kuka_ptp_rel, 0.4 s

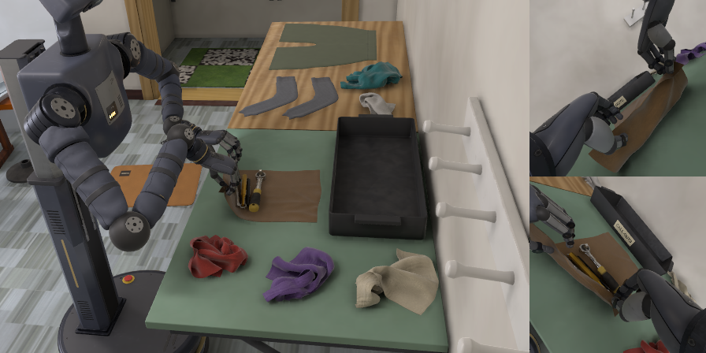R joints 44 30 -68 127 23 -89 56, 424 -27 86, 0 0 -100, 93 37 0, 0, tips 18 50 120, 16 62 126, 4 54 124, -12 52 122, -27 54 109. L joints 9 58 -67 134 -52 -56 91, 405 143 67, 62 -16 -77, -74 19 -64, 26, tips 15 -26 124, 21 -67 126, 4 -67 125, -13 -68 122, -28 -70 109. Torso joints 701. Base. Camera 801 -1345 1019, -16 82 -55, 99 15 -6

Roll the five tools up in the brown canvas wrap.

L: PTP_REL {A1 4.71, A2 -0.39, A3 0.47, A4 2.55, A5 16.36, A6 -3.12, A7 -9.63}
L: GRIP(27.8)
L: SET_index({index_x 0.0, index_y -0.9, index_z 0.0})
L: SET_little({little_x -0.9, little_y -1.3, little_z 0.0})
